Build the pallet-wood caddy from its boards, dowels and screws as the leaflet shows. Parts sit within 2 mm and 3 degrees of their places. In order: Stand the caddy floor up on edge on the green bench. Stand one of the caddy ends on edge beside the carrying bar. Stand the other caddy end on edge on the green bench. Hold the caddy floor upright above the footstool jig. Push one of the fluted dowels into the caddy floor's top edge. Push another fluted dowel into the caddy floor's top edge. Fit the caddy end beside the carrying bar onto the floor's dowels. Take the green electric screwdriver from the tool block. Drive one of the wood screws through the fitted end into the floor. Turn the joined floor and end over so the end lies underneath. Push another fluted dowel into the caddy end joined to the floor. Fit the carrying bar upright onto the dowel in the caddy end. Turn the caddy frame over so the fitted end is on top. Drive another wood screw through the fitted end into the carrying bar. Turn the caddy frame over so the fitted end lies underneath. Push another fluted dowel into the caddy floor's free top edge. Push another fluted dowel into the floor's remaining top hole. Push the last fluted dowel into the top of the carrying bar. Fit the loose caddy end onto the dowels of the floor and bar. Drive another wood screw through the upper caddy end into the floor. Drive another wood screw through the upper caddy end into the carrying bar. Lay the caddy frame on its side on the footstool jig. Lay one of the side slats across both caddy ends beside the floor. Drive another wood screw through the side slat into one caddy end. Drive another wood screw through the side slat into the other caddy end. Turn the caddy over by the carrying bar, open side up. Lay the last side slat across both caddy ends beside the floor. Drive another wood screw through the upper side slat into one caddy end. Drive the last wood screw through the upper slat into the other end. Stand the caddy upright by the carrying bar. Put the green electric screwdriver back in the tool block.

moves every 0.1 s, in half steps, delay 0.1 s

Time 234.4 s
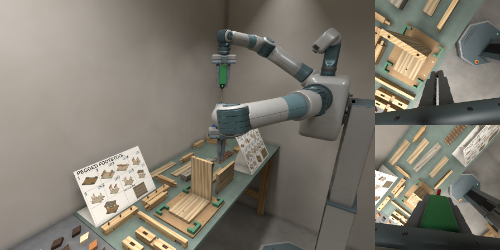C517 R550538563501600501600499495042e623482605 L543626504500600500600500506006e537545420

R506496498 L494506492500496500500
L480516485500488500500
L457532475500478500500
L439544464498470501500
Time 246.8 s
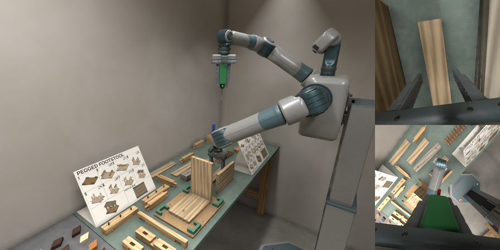C517 R550538563501600501600499495042e623481604 L553697590500600500420500560077e547596511

L502526499
L502516499
L503508500
L503502500
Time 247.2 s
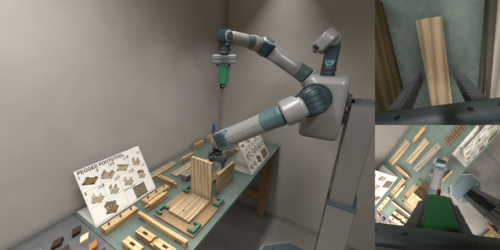C517 R550538563501600501600499495042e623481604 L553701589500600500420500560077e549599512

hold
hold
L503498500500500500460
L503496500500500500460
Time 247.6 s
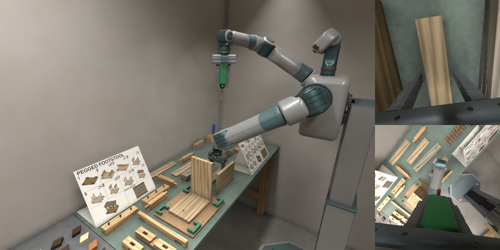C517 R550538563501600501600499495042e623481604 L553702590500600500420500560077e550599512

L503496500500500500460
L503496500500500500490
L502496499500500500490
L502496499500500500490
hold
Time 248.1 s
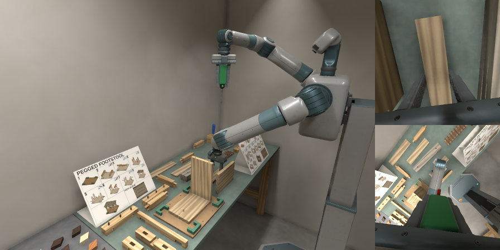C517 R550538563501600501600499495042e623482604 L553701590500600500420500560055e550599512

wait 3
L503492500
L503486500498500501500e496488508
L503468500
L503450500
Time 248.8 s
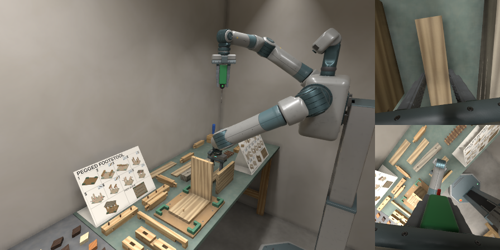C517 R550538563501600501600499495042e623482604 L553700590500600500420500560055e549597512

L504426502500500500500
L506408508503500498500
L511398524511500494500e470456488
L516394540520500490500e471458485
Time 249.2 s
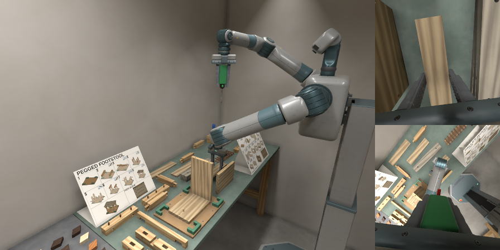C517 R550538562501600501600499495042e623482604 L554686591501600502420499560055e544591509

L519392556529500485500e473464478
L516388563535500483500e475472471
L510382561539500482500e473476463
L500378556540500484500e474478454
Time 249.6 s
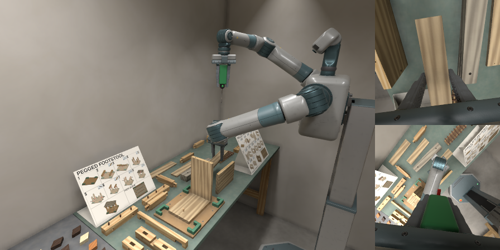C517 R550538563501600501600500495042e623481604 L556667601510597521420495559055e539585504

L489374544540498484500e473478445
L481370535542496485500e475480438
L473372524542496485500e475482433
L467374516543496487500e479486428
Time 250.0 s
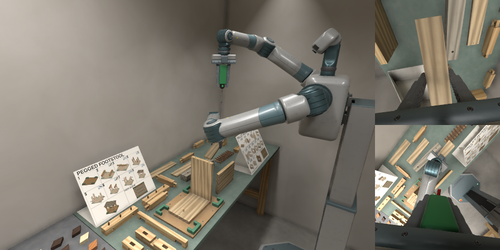C517 R550538562501600501600499495042e623481604 L553645608518588545418488556055e534581493

L459380506541494488500e482488425
L454386500540492489500
L448390492538492490500
L445394487538492493500
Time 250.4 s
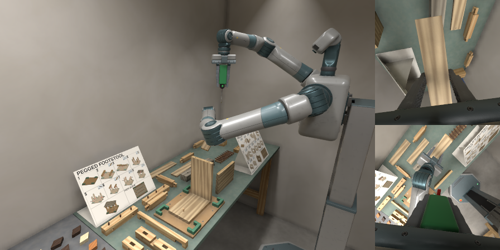C517 R550538562501600501600499495042e623481604 L546627609521575563415482550055e531579483

L437398481538490493500
L435404475538488493500
L429408467537488492500
L426414461537486492500
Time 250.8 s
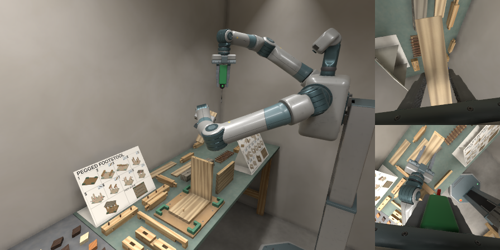C517 R550538562501600501600500495042e623481605 L532608604519556581411475538055e531580466

L423418456538486493500e512510427
L421426450538484493500
L417434446535484493500
L416442441533482494500
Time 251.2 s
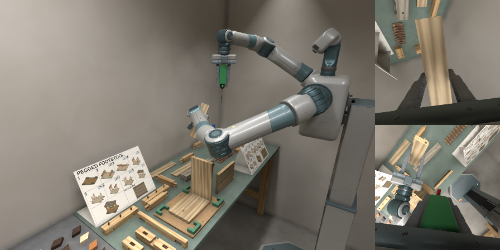C517 R550538562501600501600500495042e623481605 L520596597514538591407472526055e533581456

L415450434533480494500
L416458428533478494500
L416468421532478493500
L416476418529476492500
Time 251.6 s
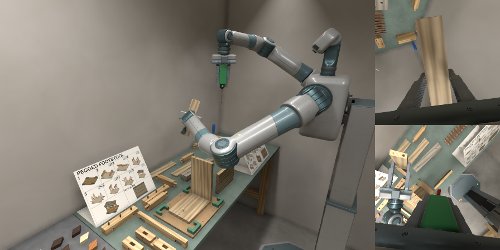C517 R550538562501600501600499495042e623481605 L503588584503516599404473507055e539588442

L418486414527476492500
L424496412525476493500
L429506409525476493500
L435514406522474493500
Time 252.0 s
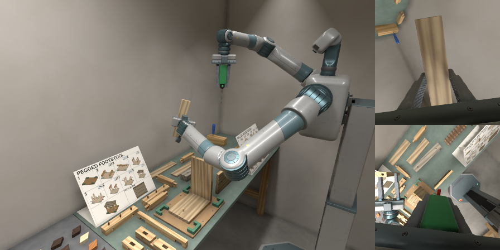C517 R550538562501600501600499495042e623481605 L490587570491503600403477492055e545595436

L441524404519474492500
L446532402517472492500
L454540399515472493500
L460546397514472492500
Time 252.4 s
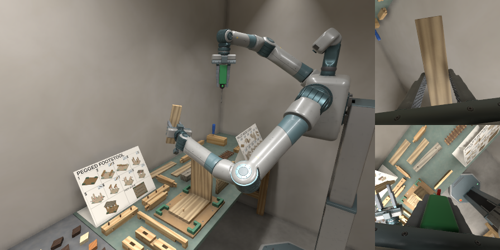C517 R550538562501600501600499495042e623481605 L478593551473492596405484472055e559607428

L469556395511472491500e569552474
L477562396509472493500e572550475
L486568397507472492500
L494570398507472492500
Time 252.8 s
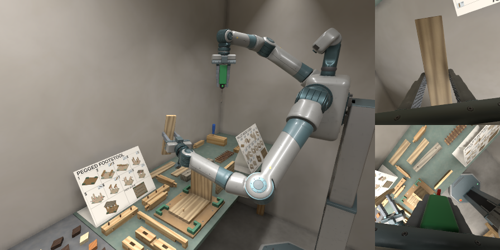C517 R550538562501600501600499495042e623482605 L473602534459488590410490458055e568613424

L505574402504474492500
L513576406501474492500
L522576412501474492500
L531576413499474493500
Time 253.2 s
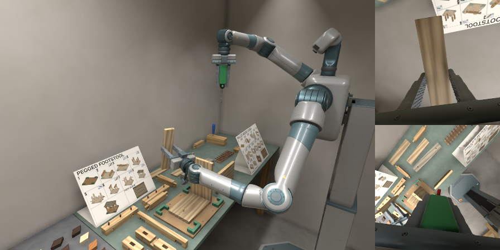C517 R550538562501600501600499495042e623482605 L473615517444489582418496443055e583621419

L539578414498474491500
L547580417497474492500
L554582420497476492500
L561580425497476492500
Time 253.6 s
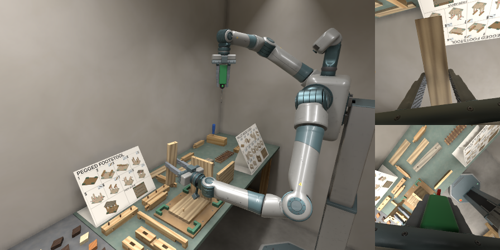C517 R550538562501600501600499495042e623482605 L481632500430494571428499430055e605629416

L561578432495478491500
L560574443495480494500
L545570460496486495500
L530566477498492497500
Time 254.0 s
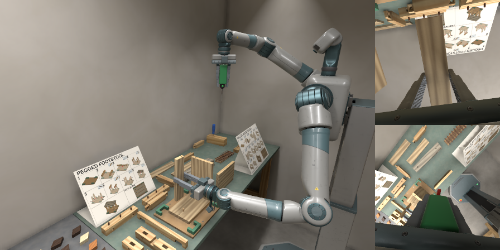C517 R550538562501600501600499495042e623482605 L489644490423499563437500423055e619632416

L514550492
L506536498
L503518500
hold
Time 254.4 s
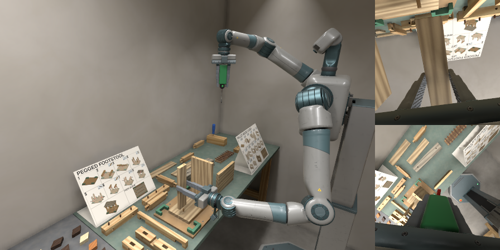C517 R550538563501600501600499495042e623482605 L492653488421500562438500421055e625636423

hold
hold
hold
L503500500
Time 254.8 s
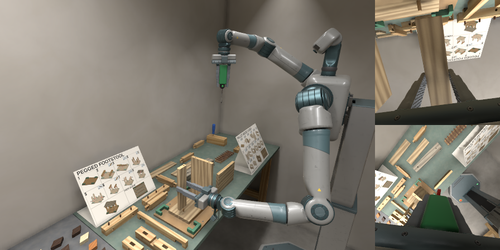C517 R550538562501600501600500495042e623482605 L492653488421500562438500421055e625637423

L503506500501498502500
L503510500
L504514502
L503514500
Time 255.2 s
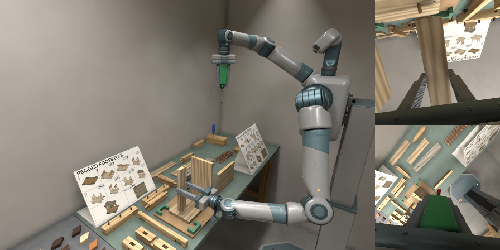C517 R550538562501600501600499495042e623482605 L492655488421500561439500421055e626638425

L503514500
L503512500
L503512500
L503512500
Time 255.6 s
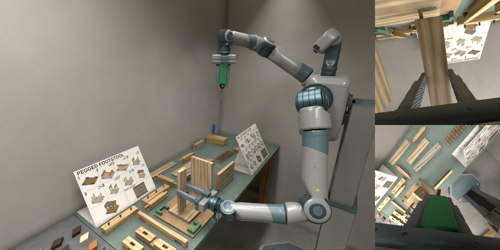C517 R550538562501600501600499495042e623482605 L492658488421500561439500421055e626639429

L503512500e495502509
L504514502e495502507
L504514502
L504514502
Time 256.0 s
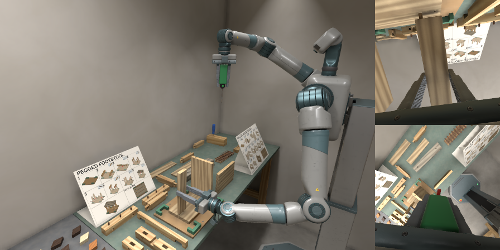C517 R550538562500600501600500495042e623482605 L492660488421499561439500421055e626639430

hold
hold
hold
L506508501499500498520
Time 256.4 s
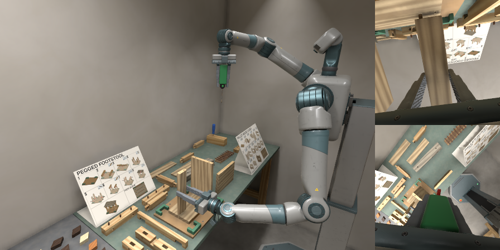C517 R550538562501600501600500495042e623482605 L492660488421499561439500421055e626640430

L506506501
L503494500
L503486500
L504470499
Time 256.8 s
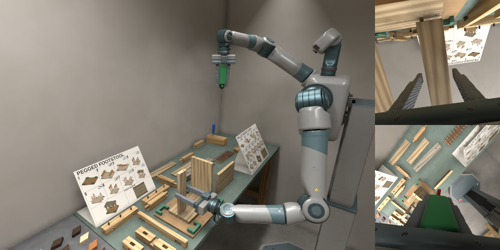C517 R549538563501600501600499495042e623482605 L492661488421500561439500421075e626640430

L504450499
L503422500
L503400500
L503384500
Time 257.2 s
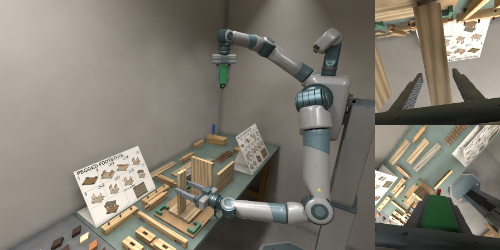C517 R550538563501600501600500495042e623482605 L492649488420500561439500420075e625635421

L504382502
L503394500
L504414502
L504444502
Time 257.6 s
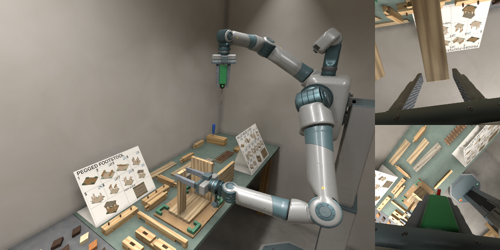C517 R550538562501600501600499495042e623482605 L492631488421500561439500421075e619623404

L504470505501500502460
L501488512501500502460
L498494517501500502460
L498498520500500500460
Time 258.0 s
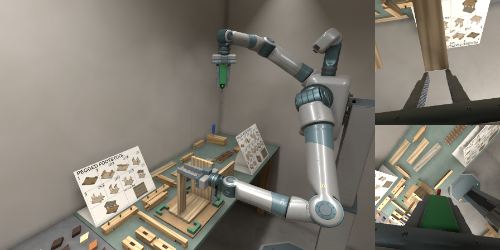C517 R550538563501600501600499495042e623482605 L491628490421500561439500421033e617622403

L498502520
L500506516
L500514510
L502518503
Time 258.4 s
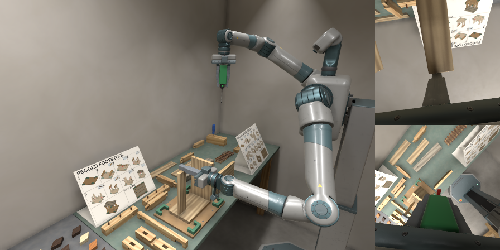C517 R550538562501600501600499495042e623482605 L490629492420500561439500420000e615623404

L503520500
L504528499
L503534500
L503538500
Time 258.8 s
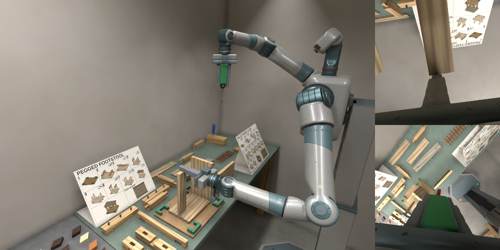C517 R551538562500600501600500495042e623482605 L491630492421498561439500421000e616625407

L503540500
L503538498
L503536498
hold
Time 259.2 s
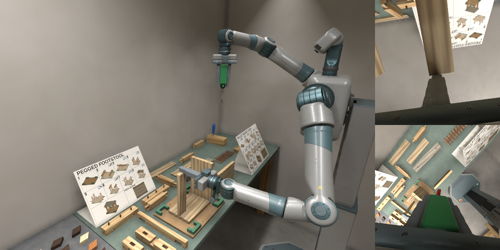C517 R551538562500600501600500495042e622482604 L491632492421497561439500421000e618628410

hold
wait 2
L504528499
L504520499
L504506499
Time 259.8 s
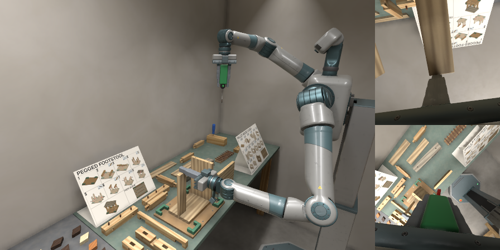C517 R551538563500600501600500495042e622482604 L491632493421497561439500421000e617628410

L508492497
L519478488
L534466479
L551462465
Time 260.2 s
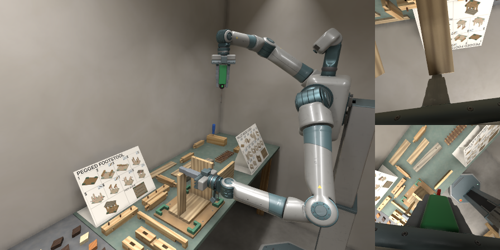C517 R549539562501600501600499495042e623482604 L491631492420500561439500420000e617625406

L564470458
L555478460
L541486471
L523492484
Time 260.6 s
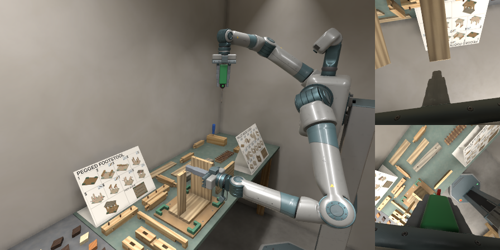C517 R550538562500600501600500495042e623482605 L500626485420500561439500420000e625619399

hold
hold
hold
hold
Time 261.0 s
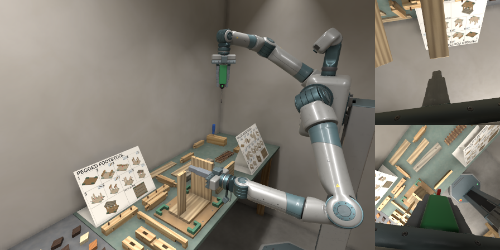C517 R550538563501600501600499495042e623482605 L502625483421500561439500421000e628618398

B500501500
B504508500
B510520501
B517533501
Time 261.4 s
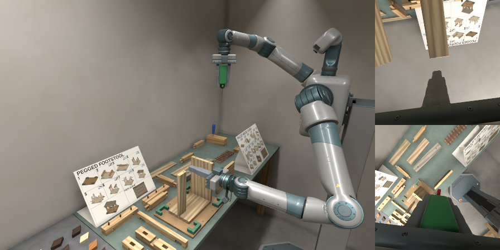C517 R549538562500600501600500495042e619482603 L502624483420500561439500420000e625619396

B521543501
B524548502
B523548502
B520542502
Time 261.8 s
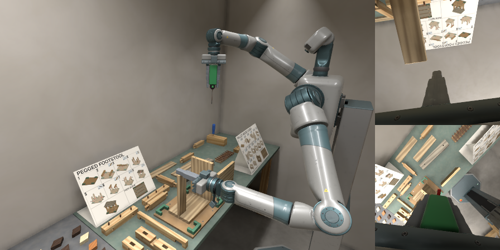C517 R528539552501600501600499495042e599482592 L481626472420500560440500420000e606619386

B515531501
B509517500
hold
hold
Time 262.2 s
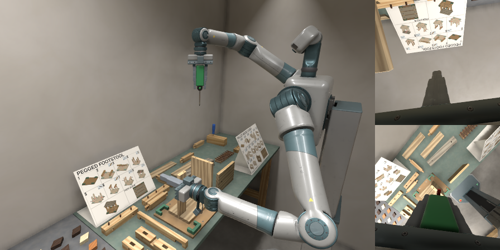C517 R516538544501600501600499496042e591481589 L470626465420500560440501420000e598618381

hold
hold
hold
hold
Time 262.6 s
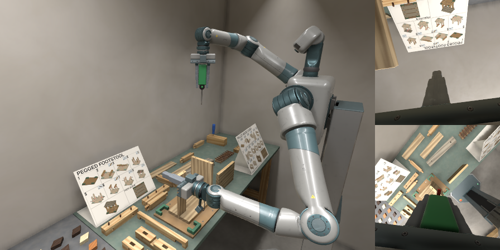C517 R519538547500600500600500495042e591482589 L472625467420500560440500420000e598619382

hold
hold
hold
hold
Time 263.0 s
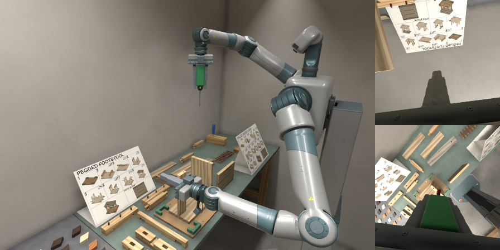C517 R517538546501600501600499496042e590482589 L470625466420500560440500420000e597619382

hold
hold
R502496499 L502506496494500502540
L506514495488500504540
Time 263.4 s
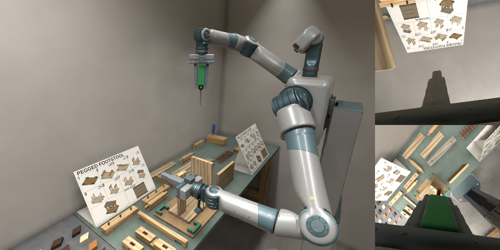C517 R518538546501600501600499496042e590482588 L471625466420500560440500420000e597619382

L510530493479500509540
L510542490470500513510
L509552485462500516500
L511554484459500516500
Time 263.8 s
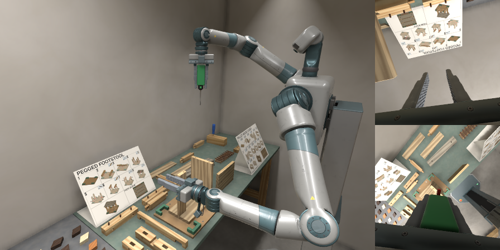C517 R518538546501600501600499496042e590482589 L471630465420503560440489421044e599619382

L512556483458502517500
L513552485458502517500
L515550486458502517500
L516548488459502516500
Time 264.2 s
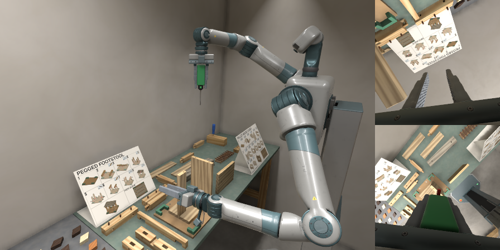C517 R517538546501600501600499496042e590482589 L473641462420510559443461428044e601619382

L517544489461504518500
L518542491459504519500
L521540494459504519500
L524536495459504519500
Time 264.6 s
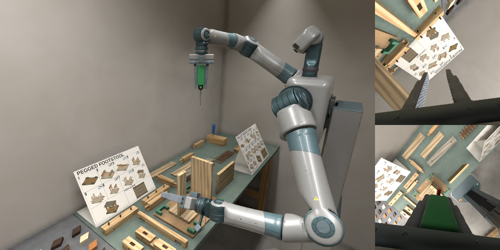C517 R518538546501600501600500496042e590482589 L475648460419515557446441440044e603620383

L526532498462506519500
L527528499462506519500
L530526502463506521500
L531522504461506522500
